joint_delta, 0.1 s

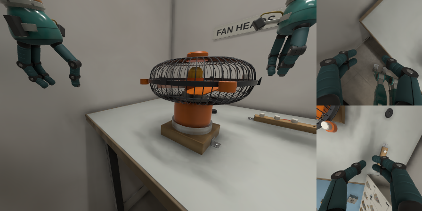R joints 121 67 -82 87 105 -91 62, 563 -215 178, 4 2 -100, 96 -26 3, 13, tips 0 -16 145, 12 15 147, -12 14 146. L joints 107 110 -73 134 -87 80 -24, 405 358 150, 26 10 -96, 27 -96 -2, 58, tips 0 38 146, 12 -37 147, -12 -37 146. Torso joints 408. Base. Head 15 16. Camera 190 24 164, 93 25 -27, 26 -97 0

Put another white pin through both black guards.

R443531494475467540435501t500499500i500501500m500501500 L500499500499499500500501t500500500i500500500m500500500 B500500500
